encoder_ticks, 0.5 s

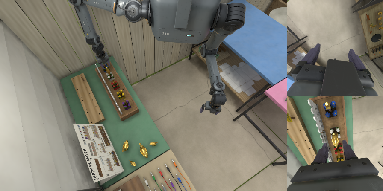R joints 35 106 -117 112 -9 -9 45, 33 -561 1044, -1 -1 -100, -63 78 0, 48. L joints -21 -5 13 108 -10 -87 -4, 300 299 977, 0 0 -100, 0 -100 0, 94. Torso joints 723. Base. Camera 810 -29 2117, -45 -13 -89, -18 98 -6
2446,3252,713,3323,1945,1942,2560,48,1813,1996,2197,3275,1940,1063,1999,94,723,0,0,2048

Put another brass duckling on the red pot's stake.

2449,3267,719,3334,1935,1946,2556,48,1814,1997,2197,3276,1940,1062,1998,94,722,1,1,2048
